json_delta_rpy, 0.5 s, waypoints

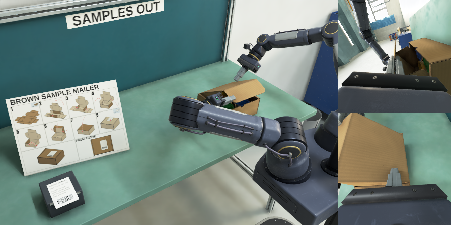R 596 -89 140, 0 70 -71, 100 0 0, 0. L 435 88 168, 0 -100 1, 38 -1 -93, 2. Base. Camera -386 938 923, 68 -44 -59, -53 -85 2

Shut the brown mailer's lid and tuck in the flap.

{"right": {"position": {"x": -1.7, "y": 1.1, "z": -2.0}}, "left": {"position": {"x": 21.6, "y": 0.6, "z": -28.0}, "rotation": {"roll": 0.3, "pitch": -35.5, "yaw": 0.0}, "grip": 0.00}, "base": {"forward": 0.1, "left": 0.0, "turn_left": 0.0}}
